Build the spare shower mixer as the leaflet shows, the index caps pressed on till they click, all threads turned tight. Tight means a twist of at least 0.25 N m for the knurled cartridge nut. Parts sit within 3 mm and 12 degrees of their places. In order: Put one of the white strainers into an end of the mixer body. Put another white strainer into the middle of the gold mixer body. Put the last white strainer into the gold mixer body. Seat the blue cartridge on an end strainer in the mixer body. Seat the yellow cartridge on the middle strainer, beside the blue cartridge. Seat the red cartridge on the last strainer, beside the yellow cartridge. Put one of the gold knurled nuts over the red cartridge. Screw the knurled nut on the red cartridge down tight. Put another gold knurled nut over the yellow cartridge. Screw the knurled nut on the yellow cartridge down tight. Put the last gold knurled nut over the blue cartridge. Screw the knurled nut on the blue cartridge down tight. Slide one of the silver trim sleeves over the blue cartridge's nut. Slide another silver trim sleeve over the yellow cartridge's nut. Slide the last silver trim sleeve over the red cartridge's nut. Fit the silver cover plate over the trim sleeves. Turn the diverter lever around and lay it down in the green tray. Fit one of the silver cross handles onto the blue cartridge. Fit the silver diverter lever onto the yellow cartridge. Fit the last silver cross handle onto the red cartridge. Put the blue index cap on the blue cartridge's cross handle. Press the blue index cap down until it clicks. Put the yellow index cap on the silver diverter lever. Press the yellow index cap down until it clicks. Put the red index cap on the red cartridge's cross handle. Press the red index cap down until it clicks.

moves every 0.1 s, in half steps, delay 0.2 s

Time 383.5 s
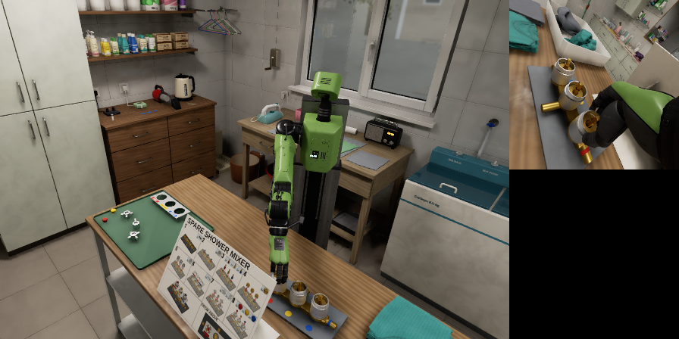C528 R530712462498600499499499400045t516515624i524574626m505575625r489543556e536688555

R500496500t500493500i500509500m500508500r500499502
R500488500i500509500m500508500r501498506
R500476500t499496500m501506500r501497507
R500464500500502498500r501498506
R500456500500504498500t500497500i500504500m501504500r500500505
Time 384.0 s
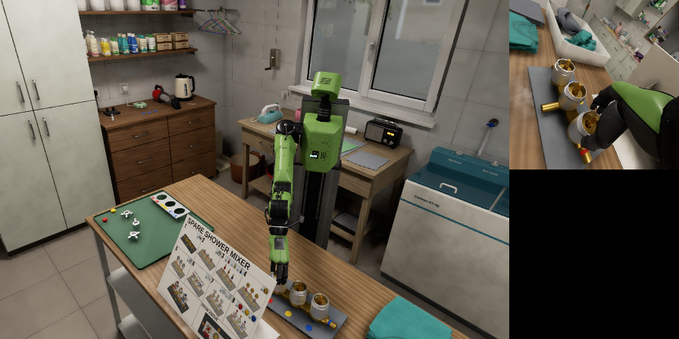C528 R530710462498600499499499400059t516509624i524583626m506582625r489542558e536687555

R500458500502504498500t500489500i500511500m500512500
R500464500502504498500t500485500i499512500m500516500
R500480500i499509500r500500501
R500494500i500506500
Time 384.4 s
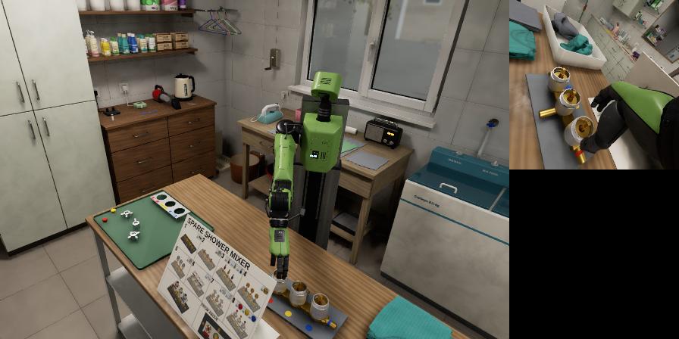C528 R530702462499600500497500400070t515504625i524590626m507589625r490540565e536683553

Rt500499500
hold
hold
B498500504
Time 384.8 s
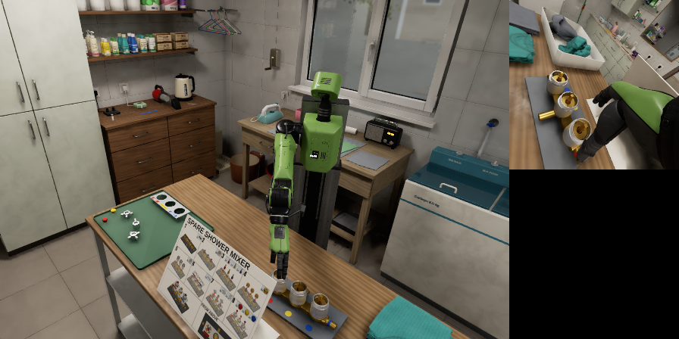C528 R530699462500600500496500400094t515492624i524601626m506601625r490540566e535682552

B496500511
B493500520
R504498500 B489500529
B486500536
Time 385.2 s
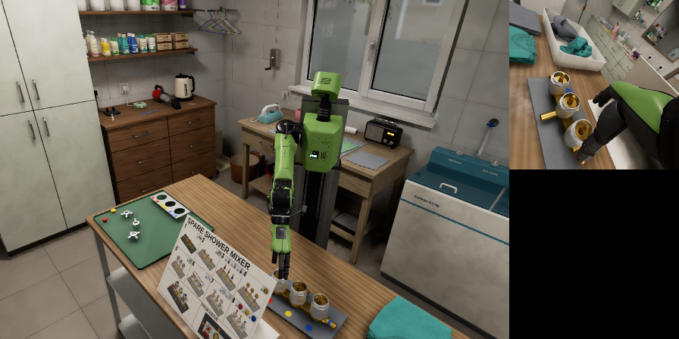C528 R532700462500600500498500400094t515492624i524601626m506601625r490540566e537682552

B483499544
B481499550
R502500500 B479499556
R502500500500500500500 B476499562
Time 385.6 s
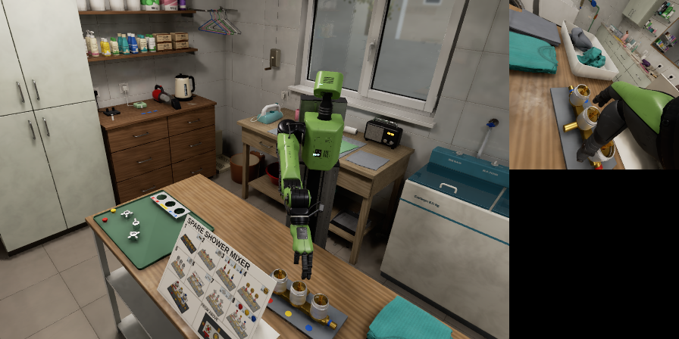C528 R552699463500600500508500400094t515492624i524601626m506601625r490540566e547681553

B474498568
B472498573
R502498502 B471498575
B470498578
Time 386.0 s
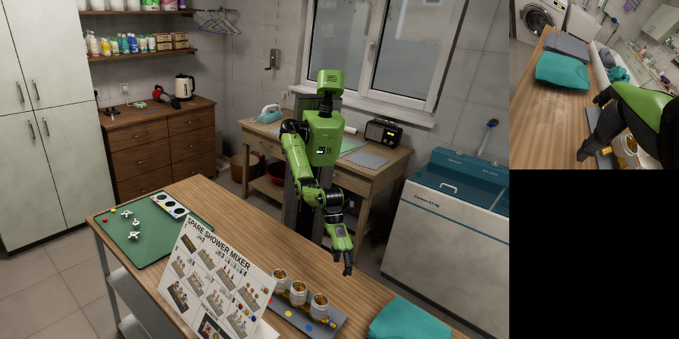C528 R586700469500600500526500404094t515492624i524601626m506601625r490540566e565681557

B469497581
B468497583
B468497582
B468497581
